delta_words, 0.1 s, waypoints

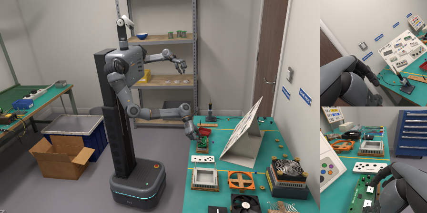R 186 856 1242, 54 82 -17, -37 5 -93, 25, tips 16 19 124, 26 76 125, 6 45 63, -14 43 57. L 140 582 1827, 28 90 -33, -72 42 55, 7, tips 16 -29 124, 25 -63 125, 6 -44 75, -13 -40 67. Base. Camera 910, -3 44 90, 100 8 0

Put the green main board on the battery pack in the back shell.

R right 1 down 2 tipaway 0 close 14t503516497i499484497m500499501r500500500 L left 1 near 1 tipaway 0 close 1t500499499i500501500m500500500r500500500 B500500500
